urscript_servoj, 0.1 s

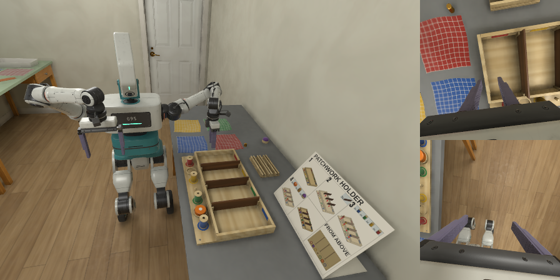R joints 134 22 -105 84 -50 98 -121, 430 -95 225, 0 0 -100, 0 -100 0, 128. L joints 50 118 -33 128 113 -94 107, 243 447 99, 0 5 -100, 100 -4 0, 46. Torso joints 216. Base. Camera 1269 115 803, -81 25 -53, 25 97 7
servoj([2.3437, 0.3870, -1.8363, 1.4627, -0.8728, 1.7064, -2.1145]) # right
rq_move(0) # right
servoj([0.8660, 2.0681, -0.5830, 2.2423, 1.9808, -1.6458, 1.8755]) # left
rq_move(164) # left
set_torso([0.216])
set_base([0.000, 0.000, 0.0000])

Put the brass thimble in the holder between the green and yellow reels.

servoj([2.3439, 0.3859, -1.8364, 1.4620, -0.8733, 1.7068, -2.1143]) # right
servoj([0.9303, 2.1492, -0.7195, 2.1503, 1.9647, -1.6304, 1.6855]) # left
rq_move(170) # left
